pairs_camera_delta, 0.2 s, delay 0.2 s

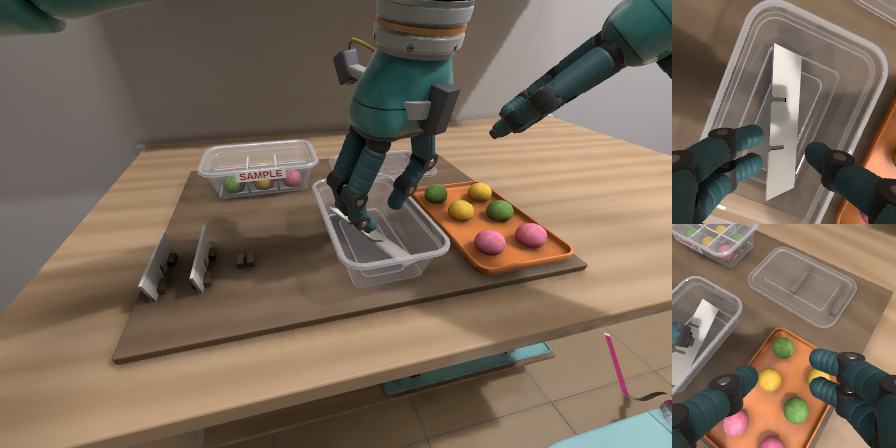R 197 -116 310, -47 38 79, 65 -45 61, 37, tips 0 -27 146, 12 26 147, -12 26 147. L 47 -20 300, -5 70 71, 83 -37 42, 30, tips 0 24 145, 12 -23 147, -12 -23 147. Base. Head -14 36. Camera 232, 0 -81 -59

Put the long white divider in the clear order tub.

R: position x=+0 y=+0 z=+0 grip=+1 thumb thumb_x=+0 thumb_y=+0 thumb_z=+0 index index_x=+0 index_y=+1 index_z=+0 middle middle_x=+0 middle_y=+1 middle_z=+0 | L: position x=+5 y=+7 z=-6 rotation rx=-4.9 ry=-8.3 rz=-11.7 grip=+1 thumb thumb_x=+0 thumb_y=+0 thumb_z=+0 index index_x=+0 index_y=+0 index_z=+0 middle middle_x=+0 middle_y=+0 middle_z=+0 | base forward=+0 left=+0 turn_left=+0.0 | head pan=+0.0 tilt=-0.2
